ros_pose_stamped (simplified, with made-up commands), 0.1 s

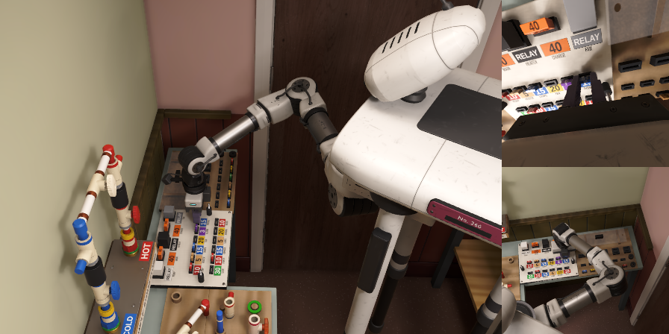R 685 73 36, 0 0 -100, 55 -83 -1, 19. Base. Camera -33 845 1156, 42 -62 -66, -82 -57 1
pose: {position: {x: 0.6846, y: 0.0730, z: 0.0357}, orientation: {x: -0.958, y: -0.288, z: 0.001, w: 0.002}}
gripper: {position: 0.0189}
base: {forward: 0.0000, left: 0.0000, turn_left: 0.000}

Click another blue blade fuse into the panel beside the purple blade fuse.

pose: {position: {x: 0.6846, y: 0.0731, z: 0.0175}, orientation: {x: -0.958, y: -0.287, z: 0.000, w: 0.003}}
gripper: {position: 0.0002}
base: {forward: 0.0000, left: 0.0001, turn_left: 0.000}
